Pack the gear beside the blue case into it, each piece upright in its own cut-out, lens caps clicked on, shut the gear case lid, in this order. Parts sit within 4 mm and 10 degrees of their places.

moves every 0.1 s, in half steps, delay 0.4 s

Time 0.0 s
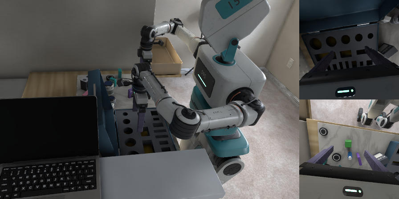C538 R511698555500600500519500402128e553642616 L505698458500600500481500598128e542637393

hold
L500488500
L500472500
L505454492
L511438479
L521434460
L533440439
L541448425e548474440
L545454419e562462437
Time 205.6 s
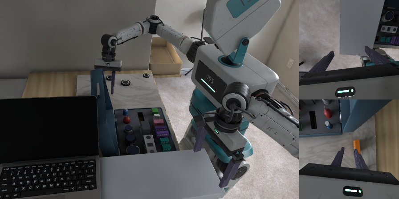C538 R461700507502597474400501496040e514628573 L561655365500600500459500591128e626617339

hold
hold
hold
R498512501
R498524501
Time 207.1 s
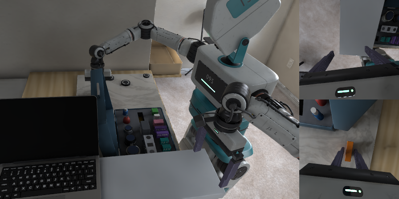C538 R454712503505597475402500480040e508631566 L561656365500600500459500591128e626617339

hold
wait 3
R507484502
R516466503
R535454508
R559454516
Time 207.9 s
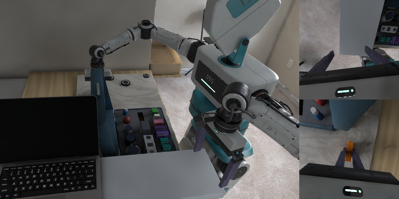C538 R454712504505597475402500480024e508631566 L561656365500600500459500591128e626617339

R580462520
R594470518
R598476504499500498500
R598478487
R594482465e518498515
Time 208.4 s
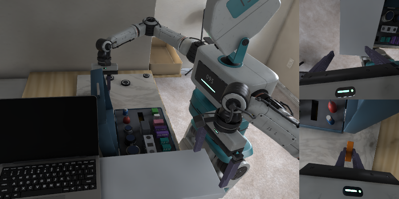C538 R464703506505597475402499480024e514629573 L561656365500600500459500591128e626617339

R586486445e496488495
R574488430499500498500e477482479
R566490424e466478466
R558494425e461476459
R552498432e462476454
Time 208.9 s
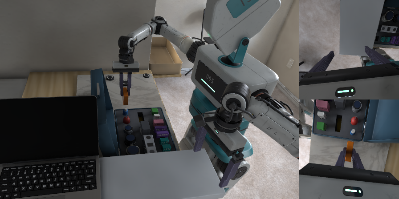C538 R492696501504597475402499480024e524630584 L561655365500600500459500591128e626617339

R541506444e468480459
R533512456e474486465
R521516471
R510516486
R502510495
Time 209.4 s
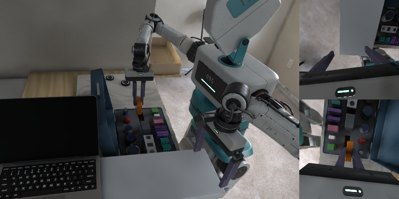C538 R507696482505597475402500480024e514624573 L561656365500600500459500591128e626617339

hold
hold
hold
R500500500500502500500
R498502501
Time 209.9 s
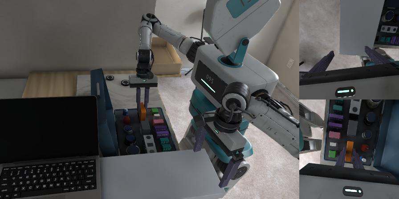C538 R510699478505597475402500480024e512623569 L561656365500600500459500591128e626617339

R498506501
R500510500
R500510500
R500510500
R500510500
R500512500
R502512499
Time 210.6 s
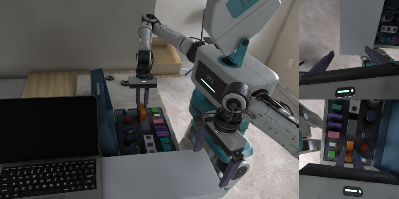C538 R510700478505597475402500481024e511624569 L561656365500600500459500591128e626617339

R502510499
R500510500
R500510500
R500510500
R500510500
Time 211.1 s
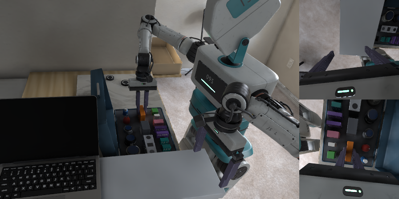C538 R510704477505597475402500481024e511625568 L561656365500600500459500591128e626617339

R500510500
R500510500
R500510500
R500508500
hold
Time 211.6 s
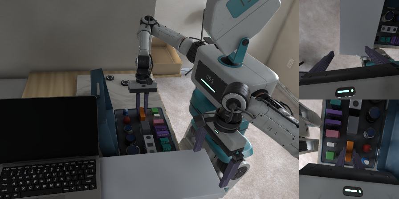C538 R510707477505597475402500481024e510626568 L561656365500600500459500591128e626617339

hold
R501500502500500500510
hold
hold
hold
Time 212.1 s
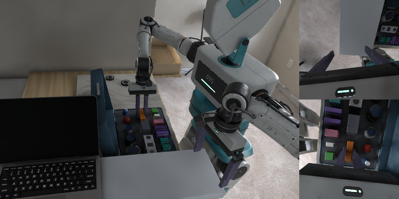C538 R510709478505597475402500481024e510627568 L561656365500600500459500591128e626617339

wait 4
R499482498
R498462501
R490450508500506500500
R479448518500514500521e520482520
R465462532500524500500
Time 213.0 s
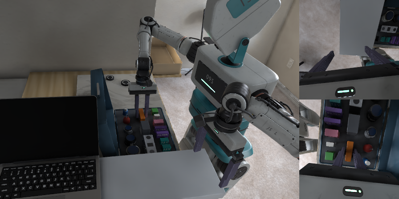C538 R510709478505597475402500481034e510627568 L561656365500600500459500591128e626617339

R454478543499532498500
R449490547499536498500
R447496547500536500500
R448500549503536501500
R448502549503536501500
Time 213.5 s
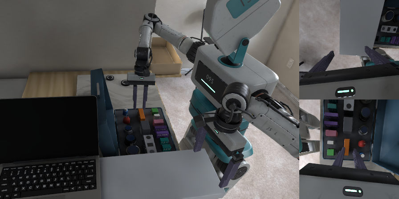C538 R506697482502597474400500492034e515624573 L562656365500600500459500591128e626617339

R448502549500536500500
R448502549500536500500
R448502549503536501500
R446502550503536501500
R448502549500536500500
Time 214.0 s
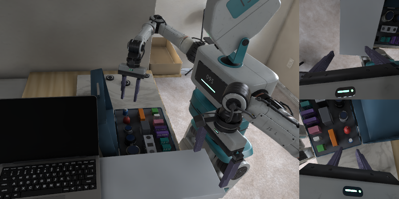C538 R491696495494597475403500526055e523629582 L561656365500600500459500591128e626617339

R448502549500536500500
R448500549500536500500
R448500549501536502500e505498502
R449502551501536502500e505494502
R449502551501536502500
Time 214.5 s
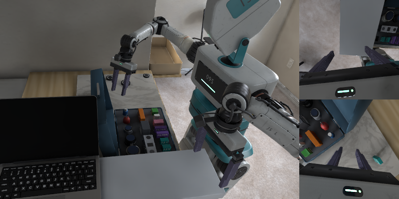C538 R477696509486597479418501557055e527632586 L561656365500600500459500591128e626617339

R449504551502536499500
R450506550502536499500
R450508548501536502500
R452514548501536502500
R458522543500534500500
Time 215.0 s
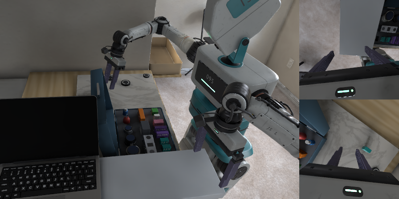C538 R461697524479597485446501584055e528632587 L561656365500600500459500591128e626617339

R466528534501528502500
R478528521501516502500
R489524510
R497514503
hold
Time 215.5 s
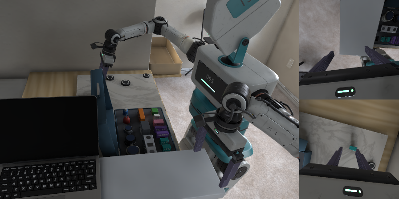C538 R449700536476597493474501597055e526632585 L561656365500600500459500591128e626617339

hold
hold
R501510502500502500500
R501520504500504500500
R501526502
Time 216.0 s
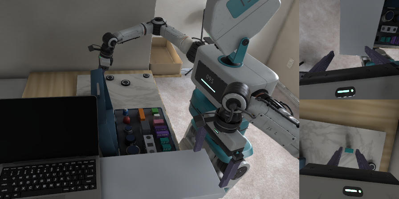C538 R446705539475597495481500598055e525632585 L561656365500600500459500591128e626617339

R500526500500502500500
R500522500
R500514500
R500506500
hold
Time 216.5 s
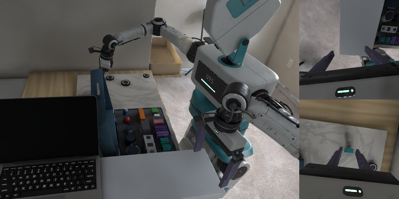C538 R446710539475597495483500598055e525633584 L561656365500600500459500591128e626617339

hold
R500500500500500500460
R500500500500500500460
R500500500500500500460
R500500500502500499460
R500500500502500499490
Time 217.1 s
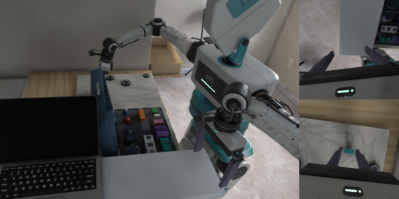C538 R446712539475597495483500599055e525633584 L561656365500600500459500591128e626617339

R500500500500500500490
R500500500500500500490
hold
hold
hold
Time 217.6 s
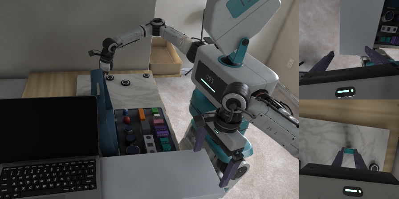C538 R446712539475597496483500599037e524633584 L561656365500600500459500591128e626617339

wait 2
R500480500
R503458497
R512436485498494501500
R523424470499488503500
R537424450499480503500
R550436433499472503500e508484504
